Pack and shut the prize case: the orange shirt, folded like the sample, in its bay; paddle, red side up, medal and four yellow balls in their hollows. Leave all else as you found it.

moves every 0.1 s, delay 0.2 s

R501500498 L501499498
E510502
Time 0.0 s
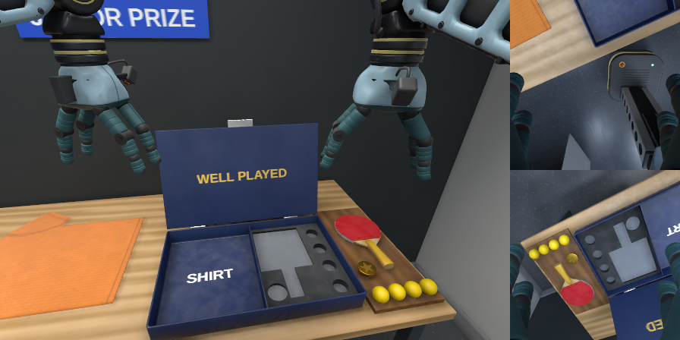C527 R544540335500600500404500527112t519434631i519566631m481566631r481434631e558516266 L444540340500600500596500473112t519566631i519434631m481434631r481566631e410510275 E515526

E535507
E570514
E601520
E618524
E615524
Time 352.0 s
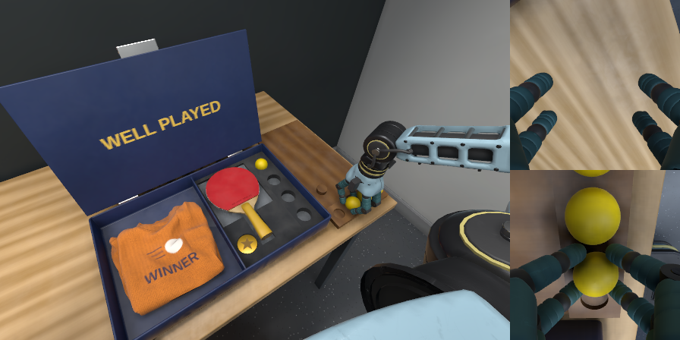C549 R567643344500600500553500415015t519485630i519517630m481519631r481482631e610551293 L394604266500600500503500400069t519543631i519458631m481457631r481543631e380554190 E468549

R500485499
R501482499
R500480499
R497477501
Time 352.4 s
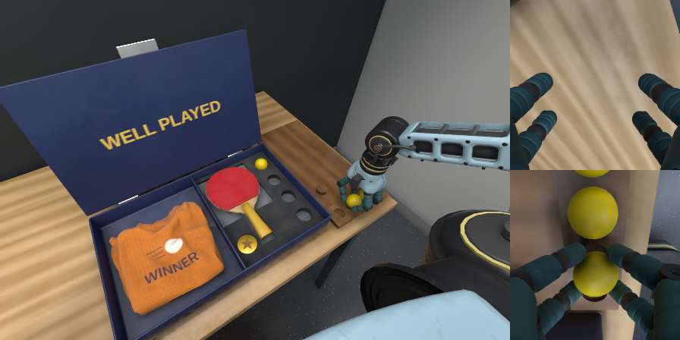C549 R567639344500600500553500415015t519485630i519517631m481519631r481482631e611550292 L394604266500600500503500400069t519543631i519458631m481457631r481543631e380554190 E468549

R493476502
R485476506
R478479508
R473484510
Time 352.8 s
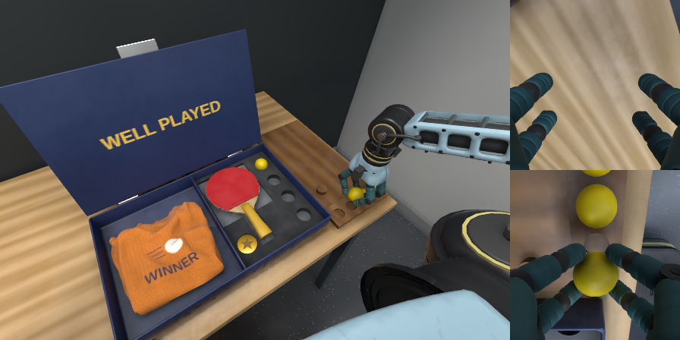C549 R566632345500600500553500415015t519485630i519517631m481519631r481482631e612549290 L394604266500600500503500400069t519543631i519458631m481457631r481543631e380554191 E468549

R472491511
R471496511501500499500
R471498511
R470499511
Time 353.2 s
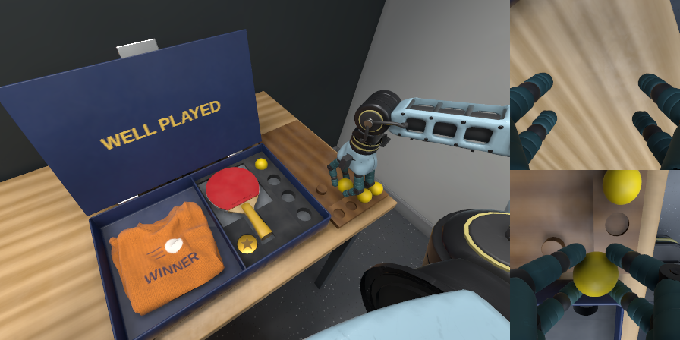C549 R558627348500600500553500415015t519485630i519517631m481519631r481482631e610551295 L394604266500600500503500400069t519543631i519458631m481457631r481543631e380554190 E468549

R469499511
R468499512501500499500
R468499512
R467500512
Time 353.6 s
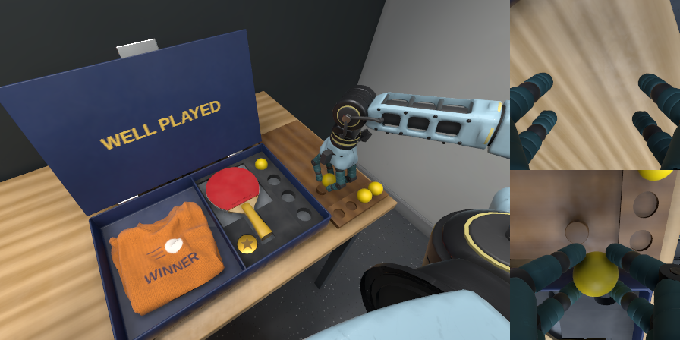C549 R548627352501600500553500415015t519485630i519517631m481519631r481482631e605554303 L394604265500600500503500400069t519543631i519458631m481457631r481543631e380554190 E468549

R467499512501500499500
R467499512
R468499512502500499500e474505524
R469499512
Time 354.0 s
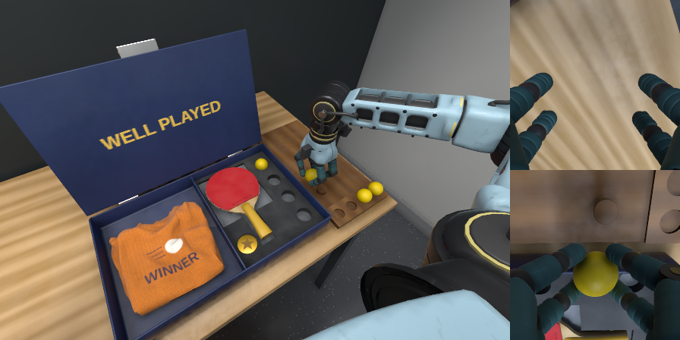C549 R536627357503600501553499415015t519485630i519517631m481519631r481482631e596558313 L394604265500600500503500400069t519543631i519458631m481457631r481543631e380554190 E468549

R470499512
R471499511
R471500511501500499500
R472504511
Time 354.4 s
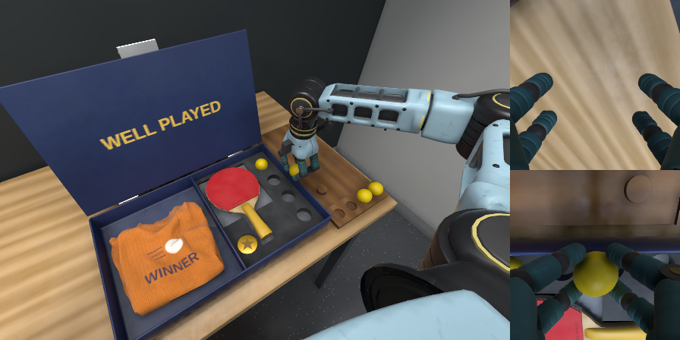C549 R528627361504600502552500415015t519485630i519517631m481519631r481482631e590559318 L394604265500600500503500400069t519543631i519458631m481457631r481543631e380554190 E468549

R472509510
R477516508
R483521506i501497499m501494498r501505498
R490523503t499502500i501496499m501493498r501506498
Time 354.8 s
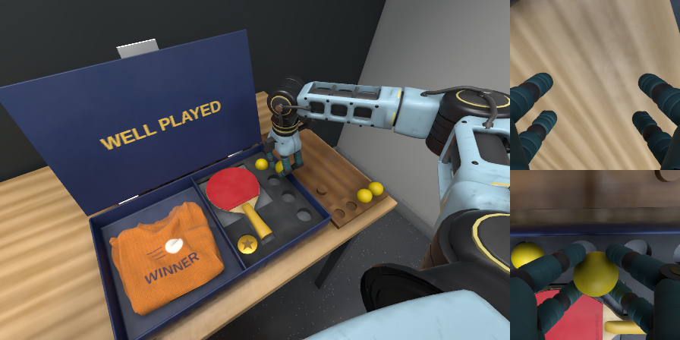C549 R518629364505600502552499415015t519485630i519517631m481519631r481482631e582561324 L394604265500600500503500400069t519543631i519458631m481457631r481543631e380554190 E468549

R495522501i501496499m501493498r501506498
R499520500i501496498r501506498
R500518499i501498499m501494498r501505498
R501515499t500501499i501499499m501495498
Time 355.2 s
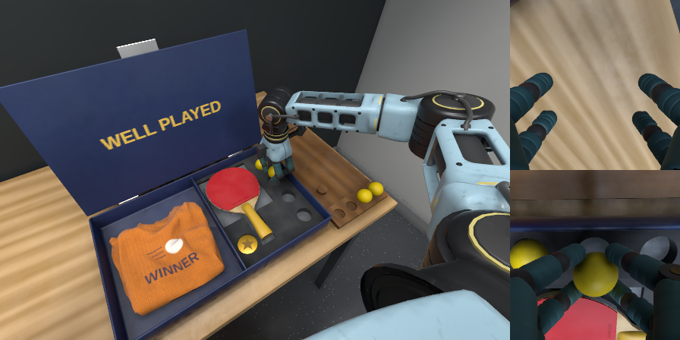C549 R515637366505600502552499415014t518485631i519516631m481519631r481482631e576564326 L394604265500600500503500400069t519543631i519458631m481457631r481543631e380554190 E468549

R501512499m501495498
Ri501498500r501505499
Ri501498500m501495499r501504499
hold
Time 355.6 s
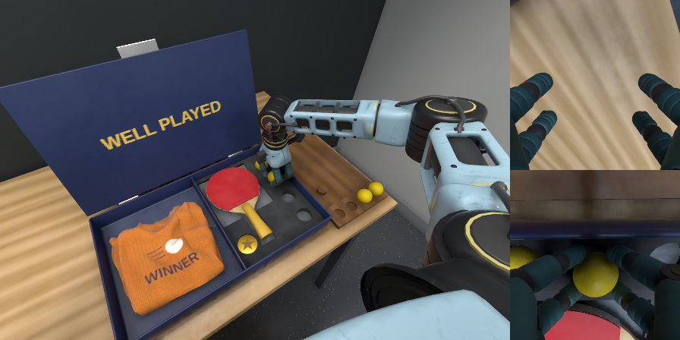C549 R515641366505600502552500415015t519485630i519516630m481519631r481482630e575566326 L394604265500600500503500400069t519543631i519458631m481457631r481543631e380554190 E468549

hold
Rt500501500i501499500m501496499r501504499
Rm500499500r500501500
Rt500499500i500501500m500501500r500499500
Rt500497500i500503500m500503500r500497500
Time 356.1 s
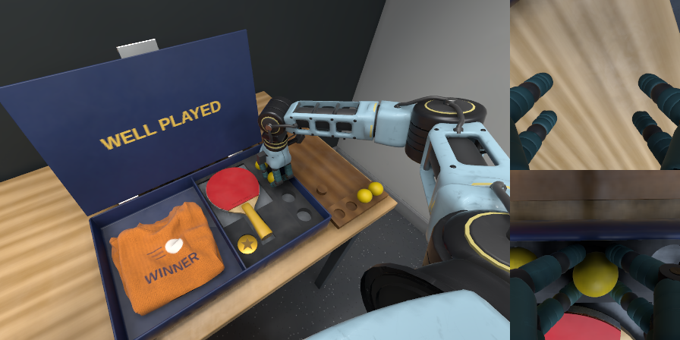C549 R515642366505600502552500415015t519485631i519516631m481519631r481482631e575566326 L394604265500600500503500400069t519543631i519458631m481457631r481543631e380554190 E468549

Rt500494500i500505500m500505500r500495500
Rt500490500i500509500m500508500r500491500
Ri500507500m500505500r500494500
Rm500502500r500498500
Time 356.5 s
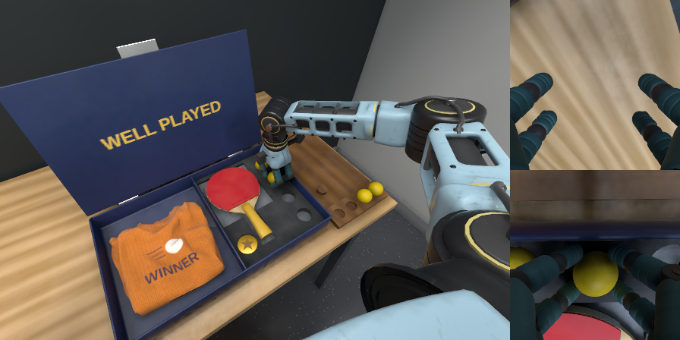C549 R515642366505600503552500415023t519480631i519520631m481523631r481478631e575566326 L394604265500600500503500400069t519543631i519458631m481457631r481543631e380554190 E468549

R500500499t500499500
hold
hold
R501496499t500496500i500504500m500503500r500496500
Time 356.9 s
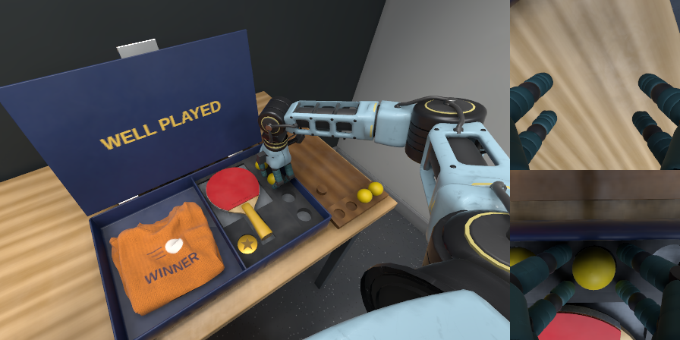C549 R515642366505600503552500415035t519474631i519526631m481527631r481474631e575566326 L394604265500600500503500400069t519543631i519458631m481457631r481543631e380554190 E468549

R501491499m500504500
R501484499
R501480499m500502500
R501477499
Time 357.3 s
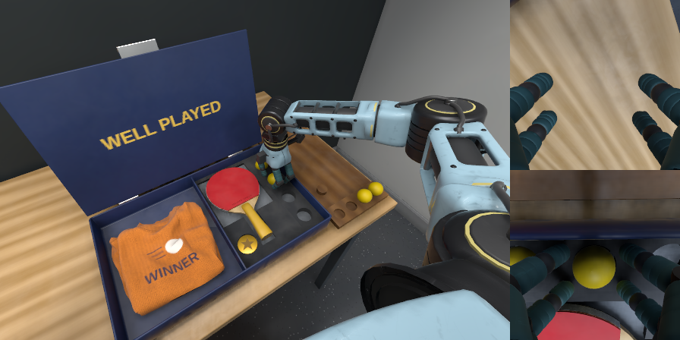C549 R515640366505600503552500415041t519471631i519529631m481529631r481471631e576565326 L394604265500600500503500400069t519543631i519458631m481457631r481543631e380554190 E468549

R503476499
R512475496
R523476493
R533481491
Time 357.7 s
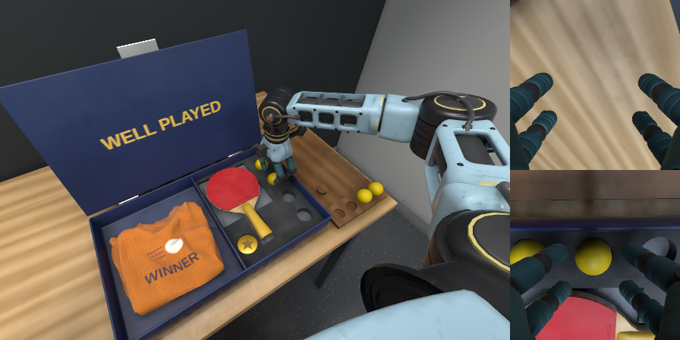C549 R515633366504600503552500415043t519470631i519529631m481530631r481470631e578563325 L394604265500600500503500400069t519543631i519458631m481457631r481543631e380554190 E468549

R537487490
R539494490499500501500
R539498490
R540499490
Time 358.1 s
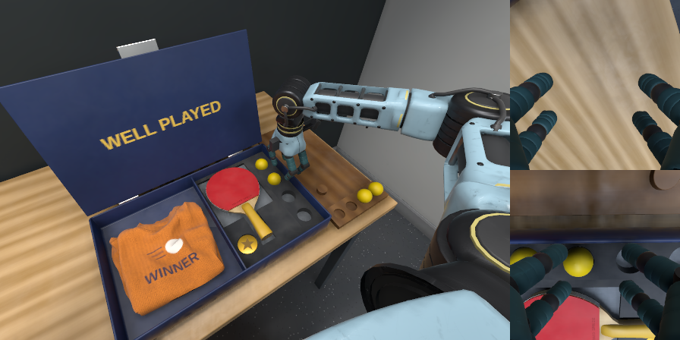C549 R525628363504600503552500415043t519470631i519529631m481530631r481470631e588560320 L394604265500600500503500400069t519543631i519458631m481457631r481543631e380554190 E468549

R540500489499500501500
R541500489
R541500489499500501500
R542499489499500501500
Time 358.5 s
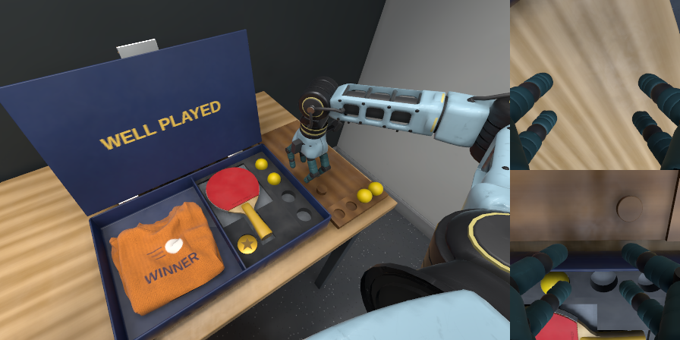C549 R536627361503600502552500415043t519470631i519529631m481530631r481470631e595558314 L394604265500600500503500400069t519543631i519458631m481457631r481543631e380554190 E468549

R542500489
R541500488499500501500
R541500489
R540500489499500501500
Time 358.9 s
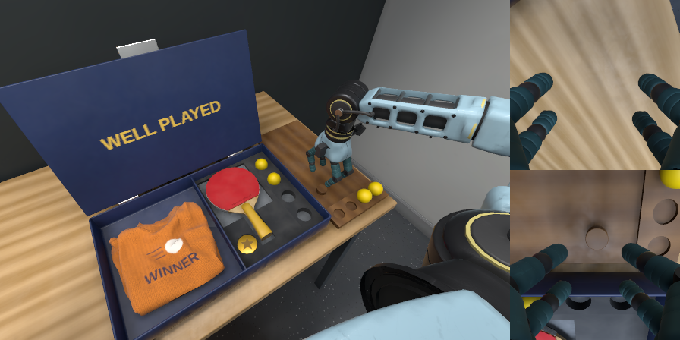C549 R551627357502600502553501415043t519470631i519529631m481530631r481470631e605554303 L394604265500600500503500400069t519543631i519458631m481457631r481543631e380554190 E468549

R539500489
R538501490499500501500e512494477
R537503490e511496477
R536510490
